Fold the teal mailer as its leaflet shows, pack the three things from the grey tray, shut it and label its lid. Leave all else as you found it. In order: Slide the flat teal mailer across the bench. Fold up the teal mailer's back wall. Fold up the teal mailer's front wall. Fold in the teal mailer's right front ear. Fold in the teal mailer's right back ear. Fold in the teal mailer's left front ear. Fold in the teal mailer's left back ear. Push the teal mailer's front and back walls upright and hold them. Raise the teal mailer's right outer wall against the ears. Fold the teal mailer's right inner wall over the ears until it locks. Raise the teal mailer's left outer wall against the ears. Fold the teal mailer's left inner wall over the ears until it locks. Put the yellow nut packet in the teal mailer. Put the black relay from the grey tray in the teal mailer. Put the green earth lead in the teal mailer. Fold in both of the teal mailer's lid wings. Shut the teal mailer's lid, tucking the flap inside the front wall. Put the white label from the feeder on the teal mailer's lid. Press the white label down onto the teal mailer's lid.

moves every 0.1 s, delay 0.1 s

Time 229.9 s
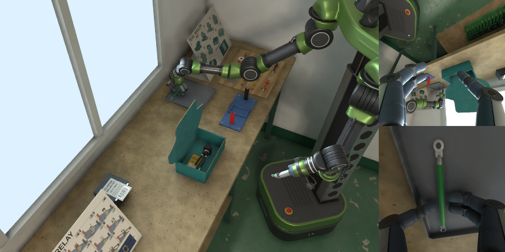C548 R481860640503600497586496448017t500484627i512517630m488518631e579799620 L594801458469585542412491454059t500538646i512463646m488462647e655827480

Rt500502502i500495500m500495500
Ri500496500m500495500
Rt500501503i500496501
Rt500496503i500501501m500496501
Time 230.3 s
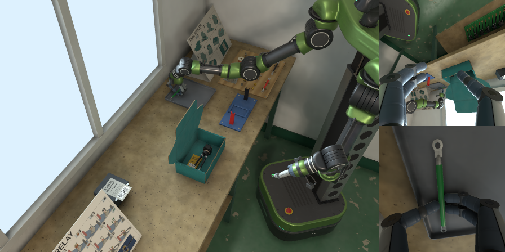C548 R481860640503600497586496448007t500488626i512512630m488511630e579798620 L594801458469585542412491454059t500538646i512463646m488462647e655827480

Rt500499502i500499500m500499500
Rt500503499i500497498m500497498
Rt500507497i500494497m500495497
Rt500507497i500494497m500494497
Ri500494498
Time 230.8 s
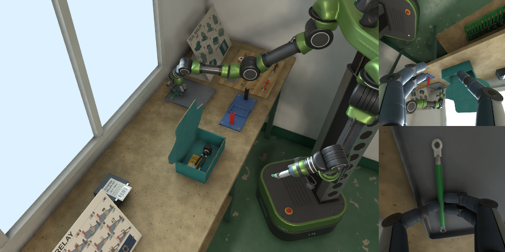C548 R481860640504600497586495448004t500489626i512510629m488509629e579798620 L594801458469585542412491454059t500538646i512463646m488462647e655827480

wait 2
R503504500
R503500500
R503496500
R503492500
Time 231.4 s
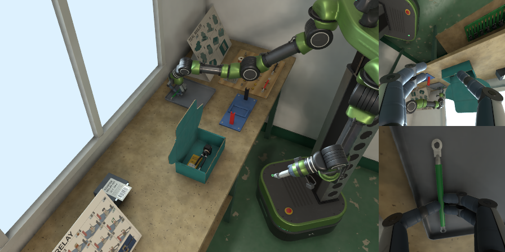C548 R481860640504600497586495448003t500489626i512510629m488509629e579799620 L594801458469585542412491454059t500538646i512463646m488462647e655827479

R502489500
R502486500t500507497i500493497m500493497
R501485500
R501483500
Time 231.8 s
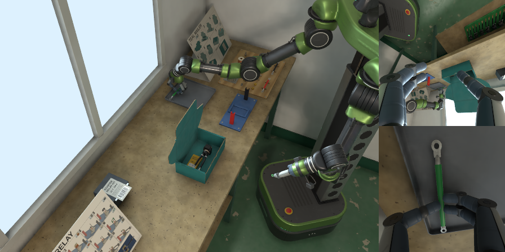C548 R481857640505600497586494448001t500491626i512509630m488508630e580799620 L594801458469585542412491454059t500538646i512463646m488462647e655827479

R501477500t500504498
R501472500t500502500i500497498m500497498
R501478500t500500501i500499499m500498499
R501488500
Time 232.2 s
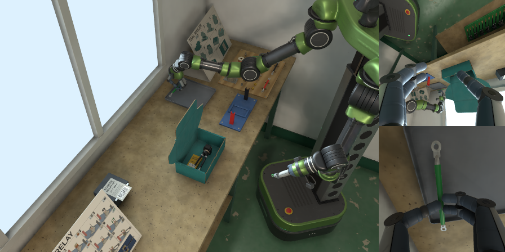C548 R481849640504600497586495448000t500491627i512508629m488508630e580799620 L594801458469585542412491454059t500538646i512463646m488462647e655827479

Rt500500501i500499500m500499500
Rt500501500m500499500
Rt500502502i500497502m500498502
Rt500502502
